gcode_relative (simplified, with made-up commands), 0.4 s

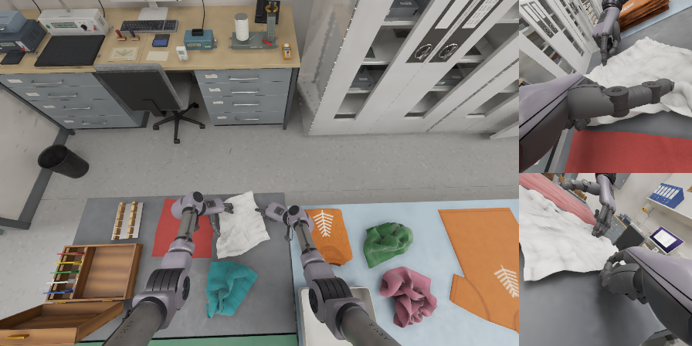R 435 -52 793, 14 20 -97, 54 80 25, 0, tips 33 78 94, 27 113 121, 5 40 64, -11 37 59, -27 36 54. L 438 177 816, -10 -5 -99, -40 92 0, 74, tips 108 -14 78, 26 -102 125, 5 -104 125, -10 -31 73, -27 -38 59. Base. Camera 220 -2 1777, 41 -1 -91, -3 -100 0

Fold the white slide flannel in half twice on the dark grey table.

T1 G91 G1 X-8.5 Y-18.0 Z-0.1
T1 M100 (index) -0.9 -2.4 0.3
T2 G91 G1 X2.5 Y1.4 Z0.1 A0.0 B0.0 C0.0 S73.8
